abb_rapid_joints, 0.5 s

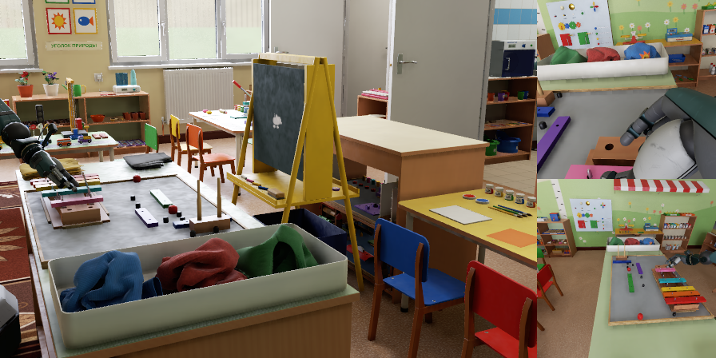R joints -31 52 68 1 60, 750 460 107, 18 71 -69, 97 -23 1, 21, tips 15 21 124, 15 72 125, 7 43 71. Torso joints 471. Base. Camera 2433 283 534, -88 41 -25, 42 91 0
MoveAbsJ [-30.6,52.4,67.9,1.4,60.3], vmax, fine, tool0;
g_MoveTo 21.2;
Set_thumb [15.4,21.5,124.0];
Set_index [15.2,72.1,125.4];
Set_middle [6.7,43.2,70.8];
Set_torso [470.8];
Set_base [0.0,0.0,0.0];

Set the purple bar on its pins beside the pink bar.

MoveAbsJ [-30.5,52.9,67.1,1.8,60.3], vmax, fine, tool0;
g_MoveTo 22.1;
Set_thumb [15.5,21.0,124.1];
Set_index [15.2,72.0,125.3];
Set_middle [6.7,43.2,73.8];
Set_base [10.9,0.0,0.0];
